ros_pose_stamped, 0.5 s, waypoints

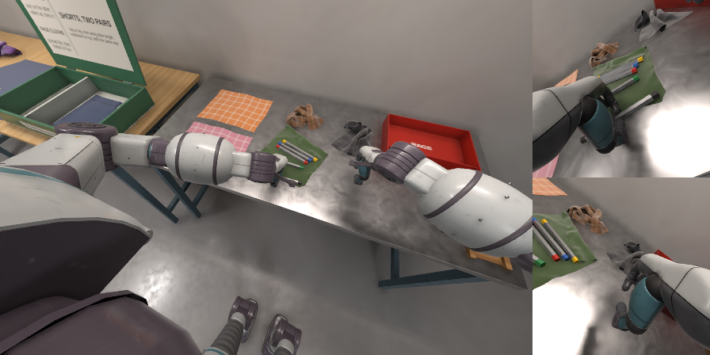R 666 -122 69, 0 0 -100, 99 13 0, 15, tips 24 33 134, 26 83 135, 9 54 93. L 561 160 0, 0 0 -100, -100 -7 0, 2, tips 24 -44 133, 26 -79 135, 9 -54 93. Base. Head 24 57. Camera 155 28 671, 49 22 -84, 41 -91 0
right_pose: {position: {x: 0.6665, y: -0.1219, z: 0.0687}, orientation: {x: 0.659, y: 0.752, z: 0.001, w: 0.001}}
right_gripper: {position: 0.0151}
right_thumb: {thumb_x: 0.0236, thumb_y: 0.0330, thumb_z: 0.1336}
right_index: {index_x: 0.0258, index_y: 0.0830, index_z: 0.1348}
right_middle: {middle_x: 0.0085, middle_y: 0.0540, middle_z: 0.0926}
left_pose: {position: {x: 0.5606, y: 0.1597, z: -0.0003}, orientation: {x: 0.732, y: -0.682, z: 0.000, w: 0.002}}
left_gripper: {position: 0.0023}
left_thumb: {thumb_x: 0.0241, thumb_y: -0.0440, thumb_z: 0.1333}
left_index: {index_x: 0.0262, index_y: -0.0791, index_z: 0.1348}
left_middle: {middle_x: 0.0087, middle_y: -0.0543, middle_z: 0.0926}
base: {forward: 0.0000, left: 0.0000, turn_left: 0.000}
head: {pan: 0.421, tilt: 1.001}

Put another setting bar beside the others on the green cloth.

right_pose: {position: {x: 0.6667, y: -0.1219, z: 0.0685}, orientation: {x: 0.660, y: 0.751, z: 0.002, w: 0.002}}
right_gripper: {position: 0.0152}
right_thumb: {thumb_x: 0.0237, thumb_y: 0.0330, thumb_z: 0.1336}
right_middle: {middle_x: 0.0085, middle_y: 0.0541, middle_z: 0.0926}
left_pose: {position: {x: 0.5610, y: 0.1603, z: -0.0013}, orientation: {x: 0.732, y: -0.681, z: -0.001, w: 0.002}}
left_gripper: {position: 0.0000}
left_thumb: {thumb_x: 0.0245, thumb_y: -0.0471, thumb_z: 0.1316}
left_index: {index_x: 0.0266, index_y: -0.0754, index_z: 0.1337}
left_middle: {middle_x: 0.0087, middle_y: -0.0536, middle_z: 0.0850}
head: {pan: 0.420, tilt: 1.001}
